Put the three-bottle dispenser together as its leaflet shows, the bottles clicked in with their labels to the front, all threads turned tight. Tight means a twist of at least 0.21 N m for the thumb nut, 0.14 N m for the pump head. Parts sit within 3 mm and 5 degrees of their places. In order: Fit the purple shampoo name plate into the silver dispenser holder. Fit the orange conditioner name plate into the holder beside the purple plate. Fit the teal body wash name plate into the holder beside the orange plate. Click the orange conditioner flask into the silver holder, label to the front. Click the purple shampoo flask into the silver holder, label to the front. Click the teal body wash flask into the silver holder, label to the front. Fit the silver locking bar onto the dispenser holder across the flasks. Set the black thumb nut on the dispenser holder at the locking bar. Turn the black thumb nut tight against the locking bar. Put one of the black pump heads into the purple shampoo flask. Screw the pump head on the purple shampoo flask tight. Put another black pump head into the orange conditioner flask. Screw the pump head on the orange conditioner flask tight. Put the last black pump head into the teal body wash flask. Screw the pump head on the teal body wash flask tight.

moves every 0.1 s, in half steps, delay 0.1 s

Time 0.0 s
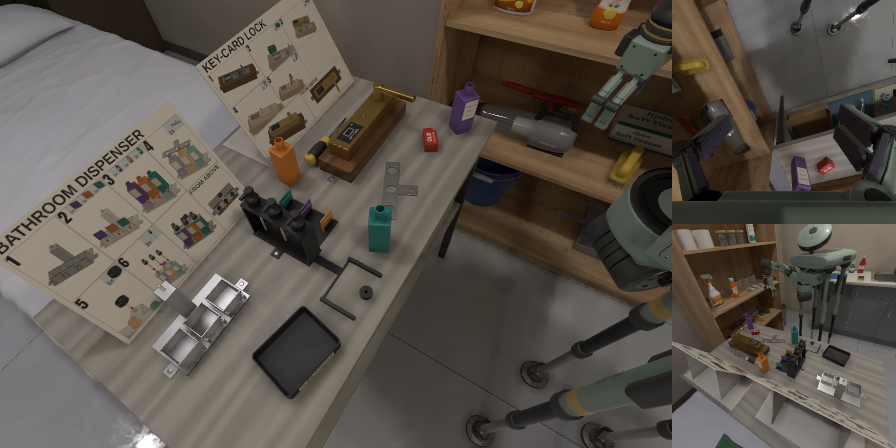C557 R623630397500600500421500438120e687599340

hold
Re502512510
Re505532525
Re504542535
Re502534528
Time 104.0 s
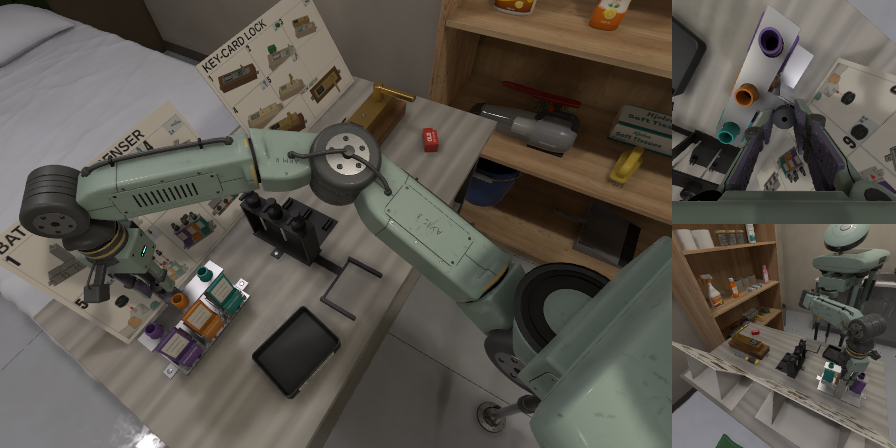C557 R405644317500600500401500515026e492596337

R501506498498616499500
R500506500500608500500
R500506500500568500500
hold
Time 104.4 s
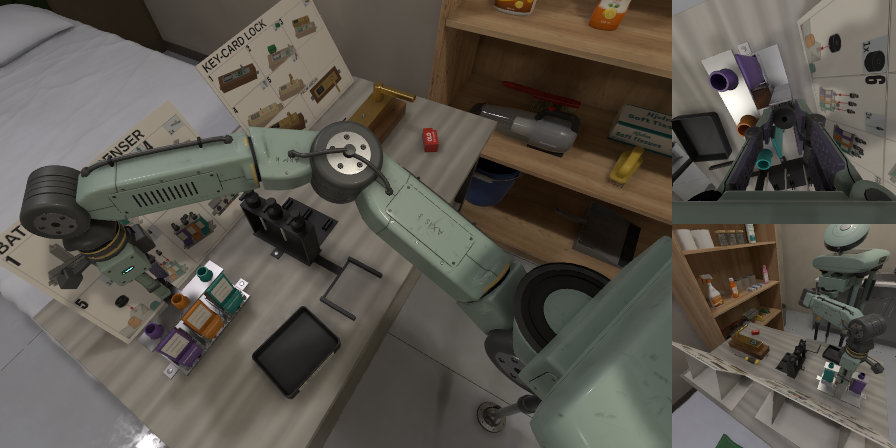C557 R405644317500600500441500581026e493595337

hold
hold
R500506500500502500510
R500506500500502500508
hold
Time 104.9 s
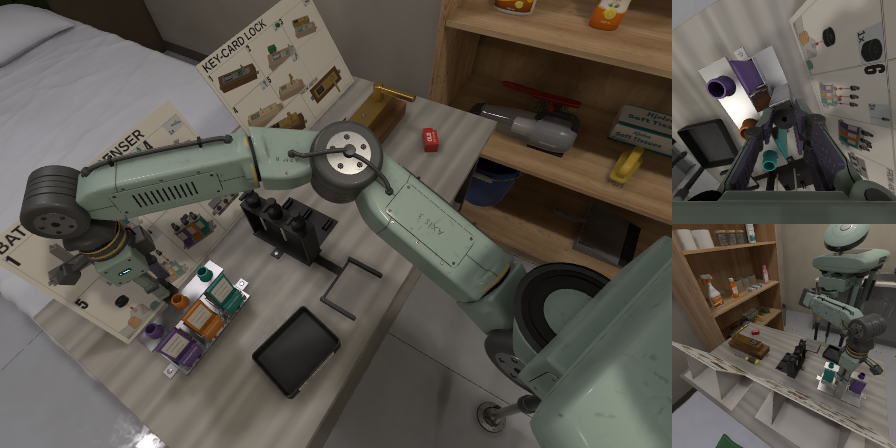C557 R405644317500600500445500584026e493594337

hold
R500498500500474500500
R500498500498430499500e497506500
R500498500498400499500
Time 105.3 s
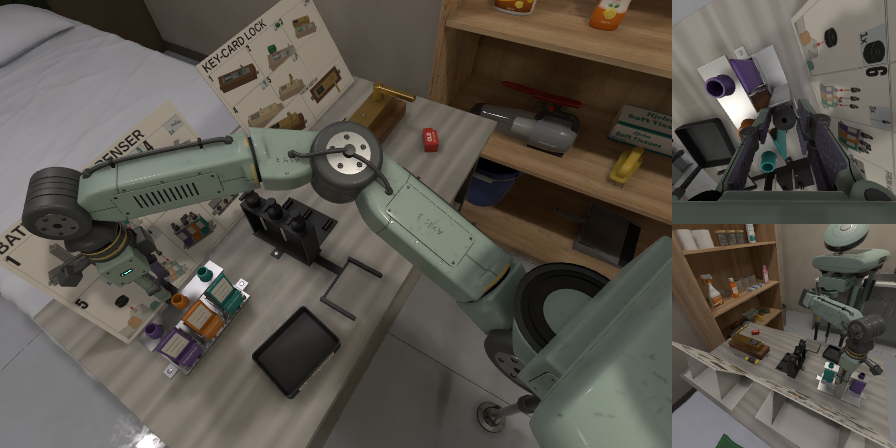C557 R405645317500600500439500579034e493595337

R500498500500388500500e497510503
R500500500502388501500
R500500500500388500500
R500500500500390500500e495514503
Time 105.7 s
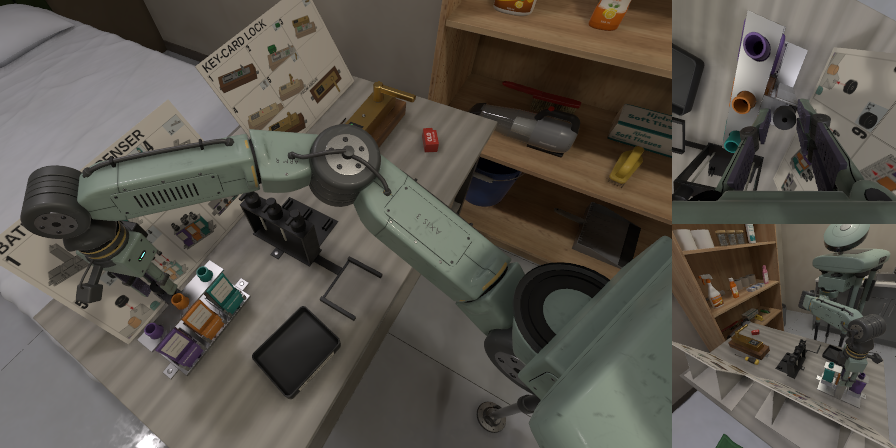C557 R405644317500600500401500512034e492597338

R500502500500390500500
R500500500500390500500e496510502
R499500502500388500500
R500500500500388500500e496510502
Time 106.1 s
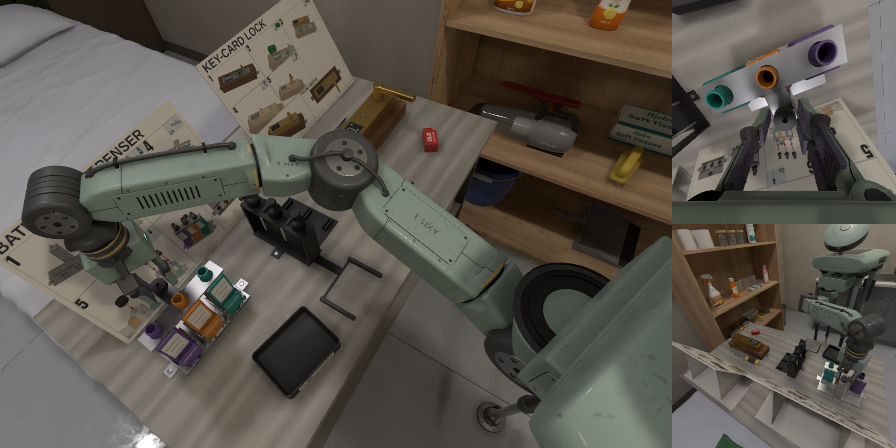C557 R405645317500600500425500434034e491601339

R500502500500386500500
R500500500500388500500e499508502
R499500502500390500500
R500500500500390500500e493508499
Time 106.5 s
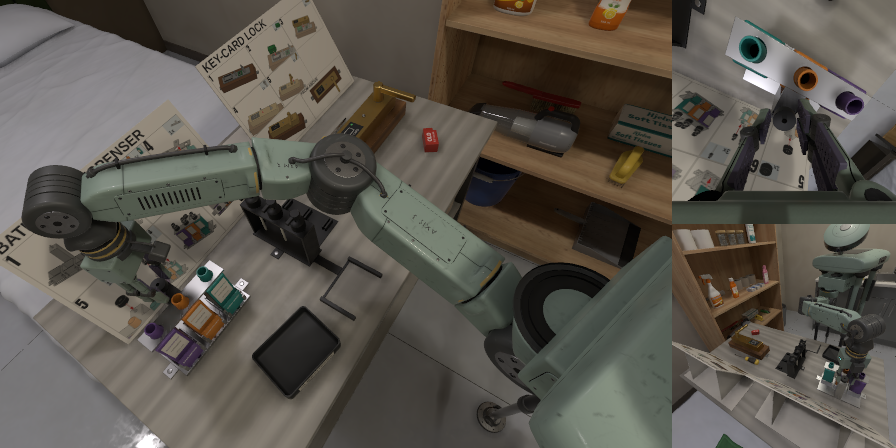C557 R405645317500600500500500400034e491603339

R498500499500392500500
R500500500500388500500e497506500
R500500500500388500500
R500500500500388500500e497506500
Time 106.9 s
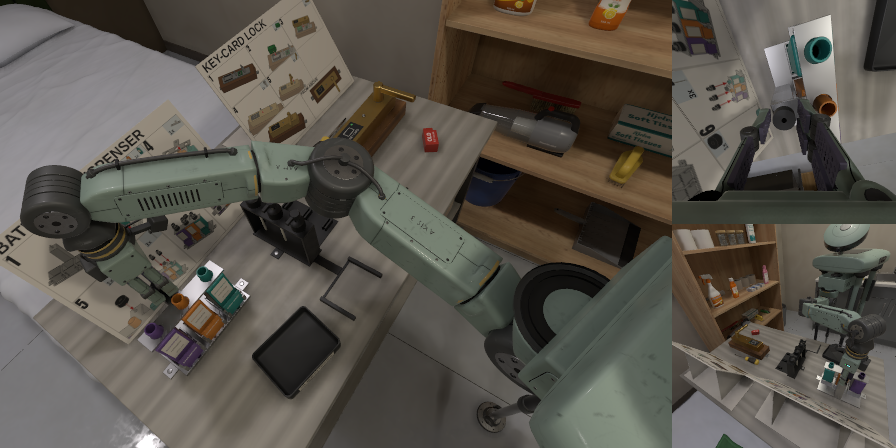C557 R405645317500600500574500433034e490605339

R500502500500388500500
R500500500500388500500e500504500
R500500500500388500500
R500500500500390500500
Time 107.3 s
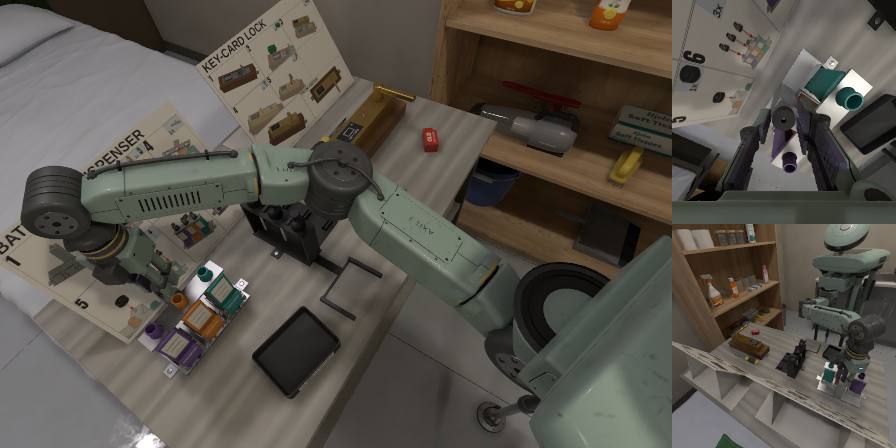C557 R405645317500600500599500512034e489607339

R498500499500388500500e500504500
R500500500500412500487
R500500500500458500500
hold
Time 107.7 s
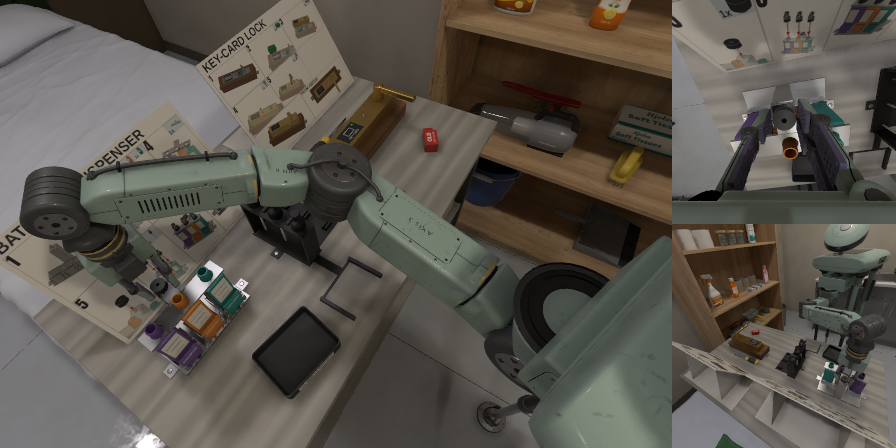C557 R405644317500600500563500577033e489608339

hold
hold
R502500501500500500494
hold
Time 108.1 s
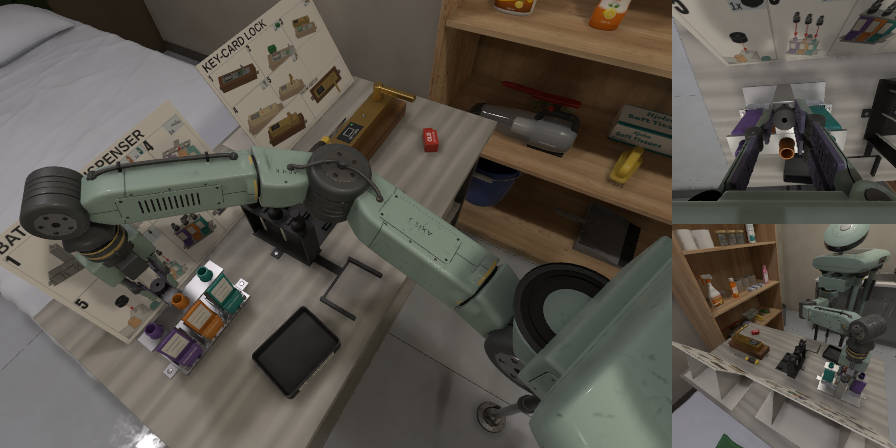C557 R405645317500600500560500580026e489608339

hold
R500500500500526500500
R500500500500572500500
R500500500500602500500e503492500
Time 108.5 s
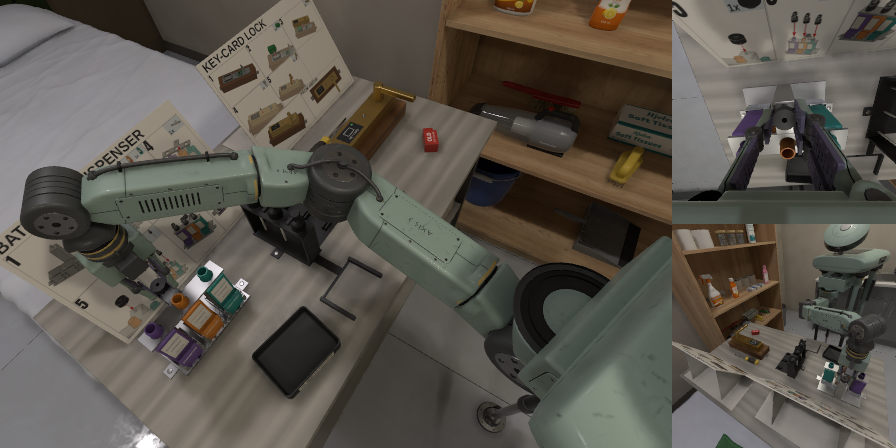C557 R405645317500600500566500575025e489608339

R502500501500610500500
R502500501500612500500e503490500
R502500501500614500500
R502500501500614500500e500492500
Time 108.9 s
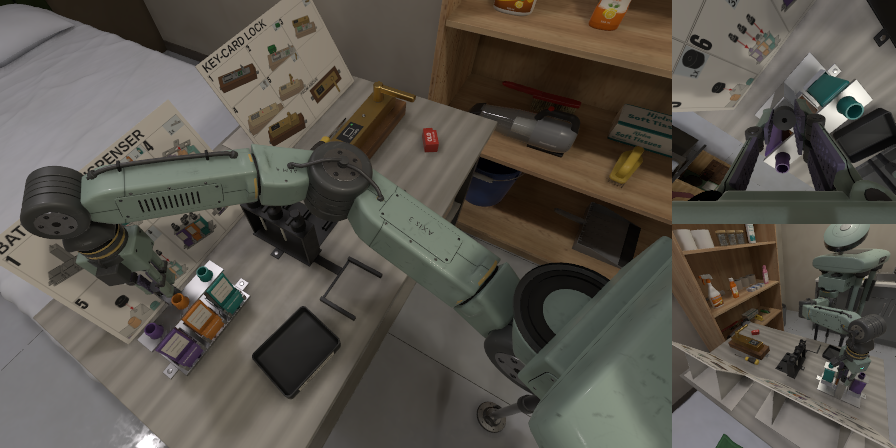C557 R405645317500600500600500505025e489607339

R502500501500612500500
R502500501501612498500e503488497
R502500501501612498500
R502500501500612500500
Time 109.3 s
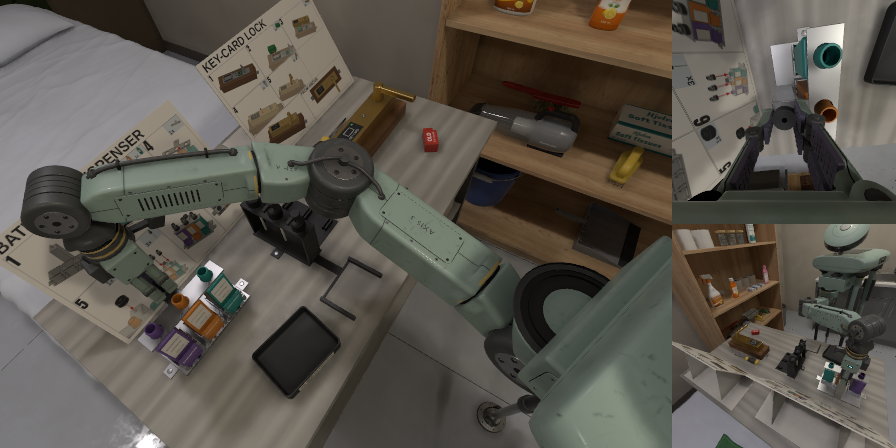C557 R405645317500600500569500428025e490605339

R502500501500614500500e503490500
R500500500501612498500
R500500500500610500500e503488497
R500500500500610500500
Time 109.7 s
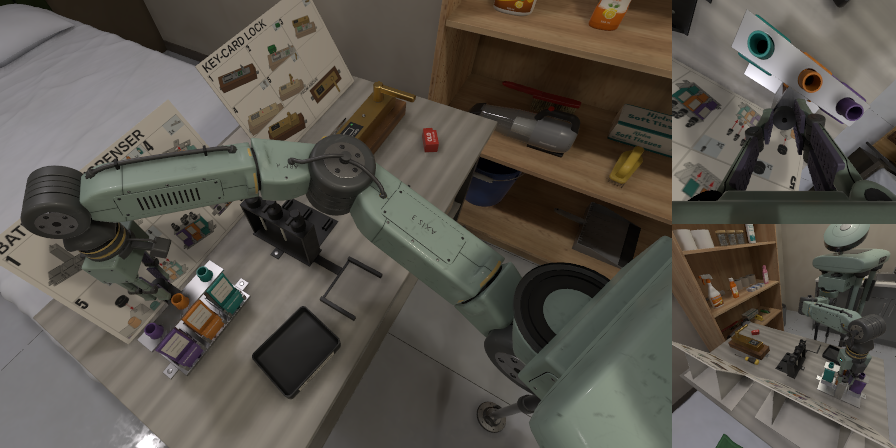C557 R405645317500600500490500400025e490603339

R502502501501612498500e505486497
R500502500500612500500
R500502500501614498500
R500502500501612498500e504486495
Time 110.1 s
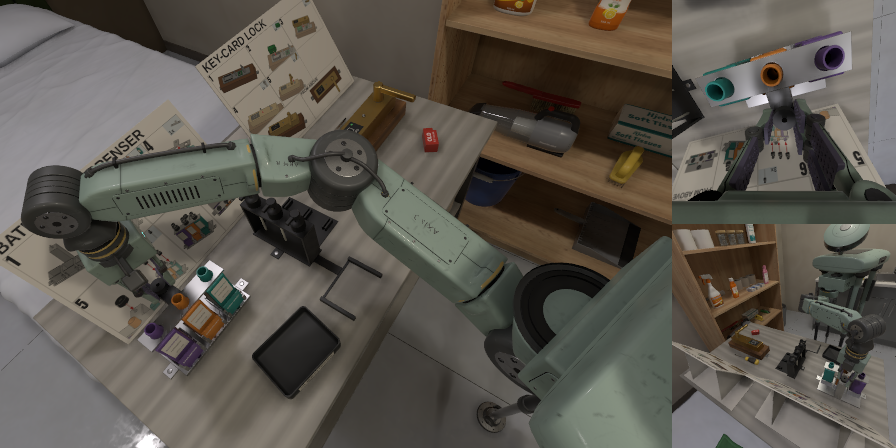C557 R405645317500600500419500442025e491600339

R500502500500612500500
R500502500501612498500
R500502500501612498500e504484493
R500502500500612500500
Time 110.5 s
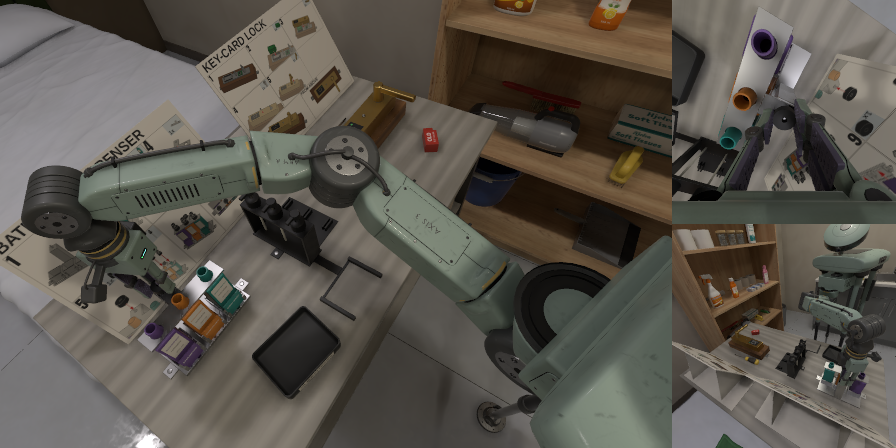C557 R405645317500600500403500523025e492598338

R500502500501610498500
R500502500501588498500e502486491
R500502500500542500500
hold
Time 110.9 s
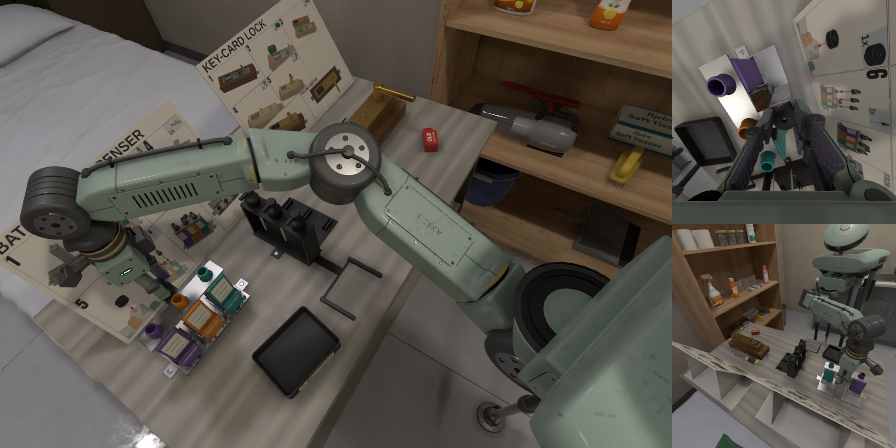C557 R405645317500600500446500584025e493595337

hold
R500502500500500500510
R500502500500500500509
hold
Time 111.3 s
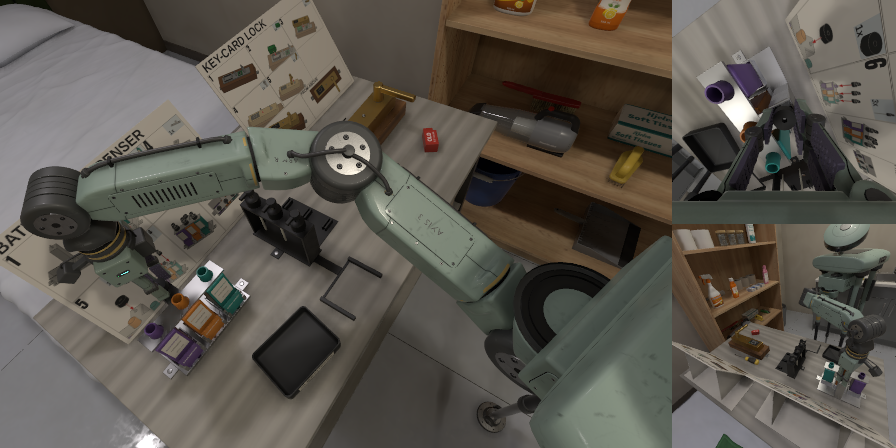C557 R405645317500600500451500587027e493594336

R500498500
R500498500500492500500
R500500500500454500500
R500500500500412500500
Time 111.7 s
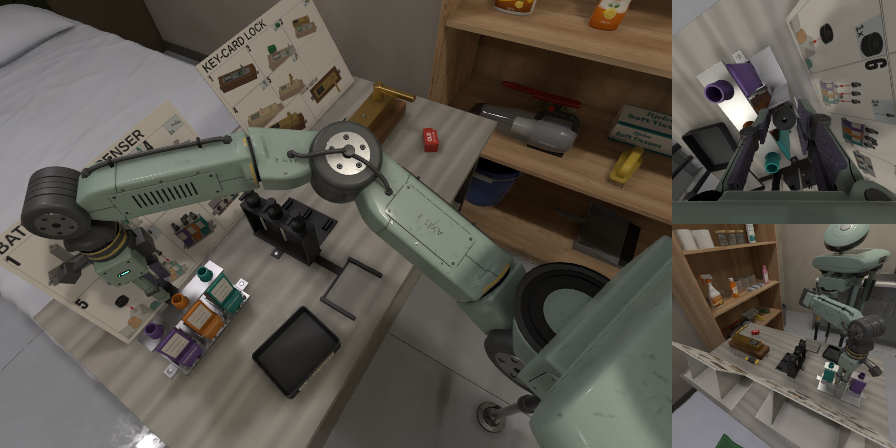C557 R405645317500600500449500586034e493594337

R502500501500392500500e496512505
R500500500500388500500
R500500500500390500500e497512503
R500500500500390500500
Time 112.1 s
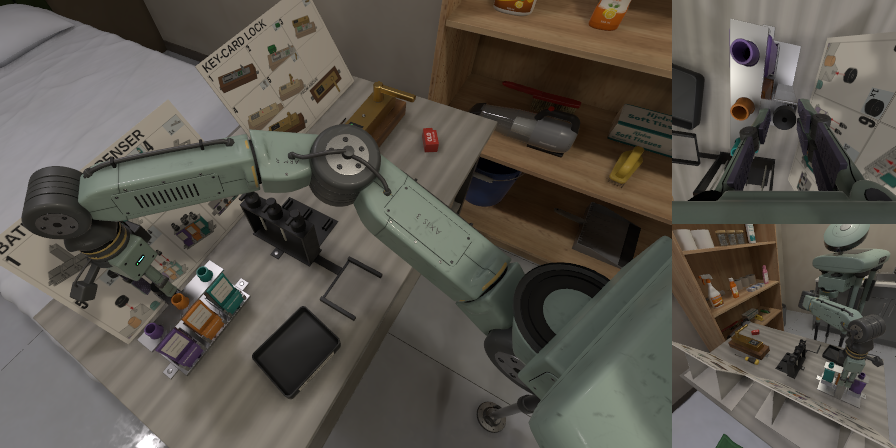C557 R405645317500600500404500528034e492598338

R500500500500388500500e497512503
R500502500500388500500
R500500500500388500500e496510502
R500500500500390500500
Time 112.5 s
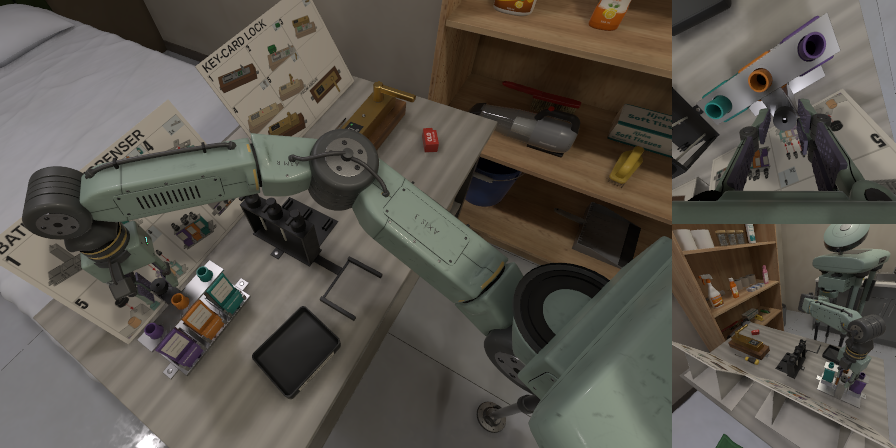C557 R405645317500600500415500447034e491601339

R500500500500390500500e496510502
R499502502500388500500
R499500502500388500500e494510500
R500500500500388500500
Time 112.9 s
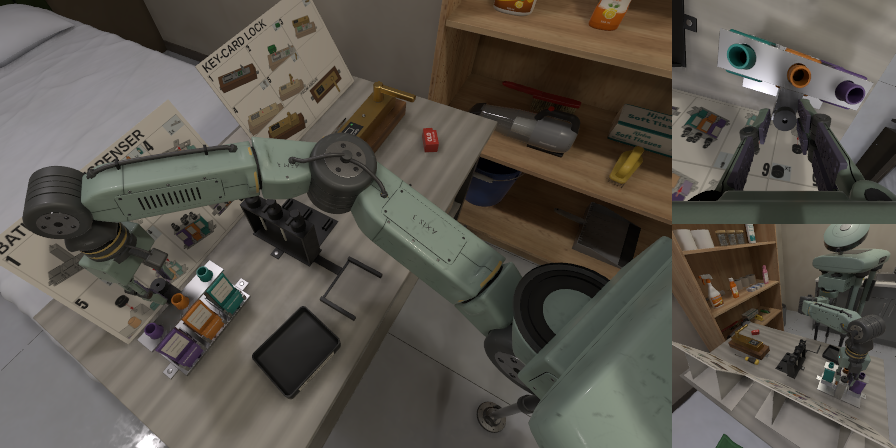C557 R405645317500600500483500401034e491603339

R500500500500388500500e497506500
R500500500500390500500
R498498499500390500500e498504499
R498500499500390500500
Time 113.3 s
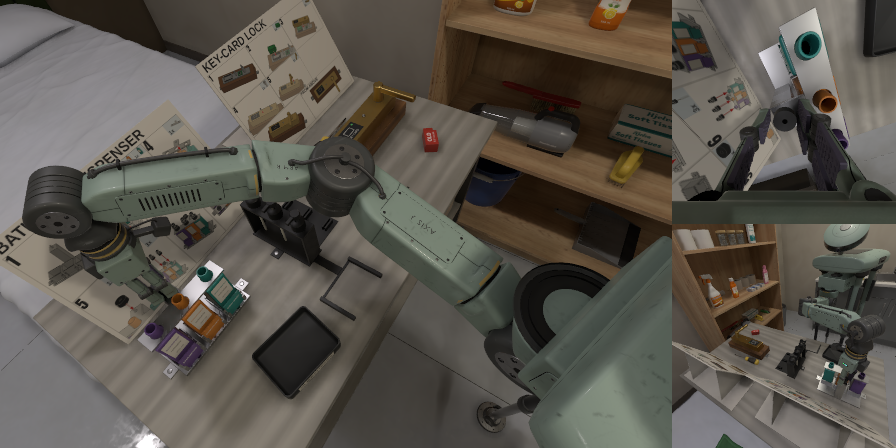C557 R405645317500600500563500422034e490605339

R500500500500390500500
R500502500500388500500e499506502
R500500500500390500500
R500500500500390500500
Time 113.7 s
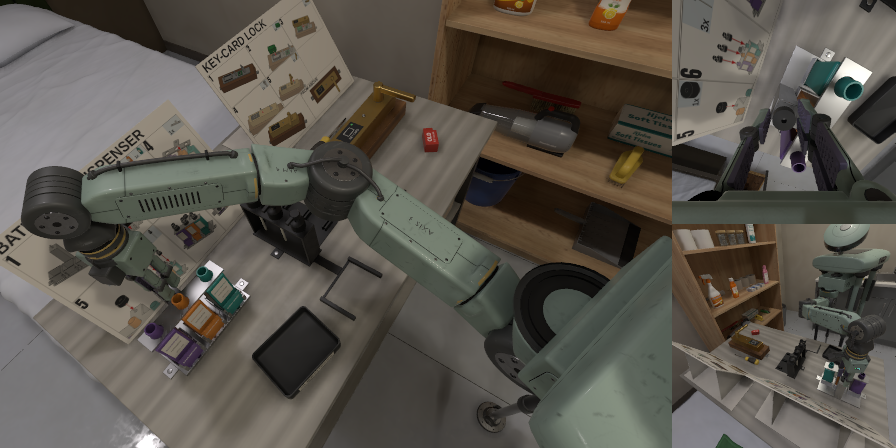C557 R405645317500600500600500496034e489607339

R500500500500388500500e500506500
R500500500500398500486
R500498500500436500500
R500500500500476500500
